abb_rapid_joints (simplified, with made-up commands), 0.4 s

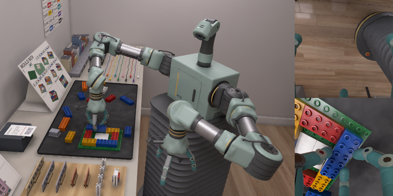R joints 109 47 -120 116 -108 80 -14, 447 -233 45, 2 3 -100, -56 -83 -3, 36, tips 0 -30 147, 21 13 145, -20 13 145. L joints 92 58 -78 130 -124 124 -60, 372 257 133, 0 0 -100, 0 -100 0, 142, tips 0 82 147, 71 -41 147, -71 -41 147. Torso joints 258. Base. Camera 926 828 843, -52 -71 -48, -83 55 8
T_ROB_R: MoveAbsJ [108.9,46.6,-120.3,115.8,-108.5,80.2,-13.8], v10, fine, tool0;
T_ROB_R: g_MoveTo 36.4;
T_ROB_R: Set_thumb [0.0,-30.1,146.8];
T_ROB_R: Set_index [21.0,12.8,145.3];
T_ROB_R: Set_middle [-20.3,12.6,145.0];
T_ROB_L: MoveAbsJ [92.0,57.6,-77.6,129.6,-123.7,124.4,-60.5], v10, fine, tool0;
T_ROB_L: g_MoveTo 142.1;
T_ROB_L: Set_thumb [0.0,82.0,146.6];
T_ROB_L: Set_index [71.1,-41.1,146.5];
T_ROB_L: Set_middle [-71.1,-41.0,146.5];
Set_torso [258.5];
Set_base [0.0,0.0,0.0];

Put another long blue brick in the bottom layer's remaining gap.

T_ROB_R: MoveAbsJ [107.3,46.3,-120.5,115.6,-109.6,79.1,-12.9], v30, fine, tool0;
T_ROB_R: g_MoveTo 21.0;
T_ROB_R: Set_thumb [0.0,-22.1,143.8];
T_ROB_R: Set_index [20.0,8.8,144.3];
T_ROB_R: Set_middle [-20.3,8.6,145.0];
Set_base [0.0,0.1,0.0];
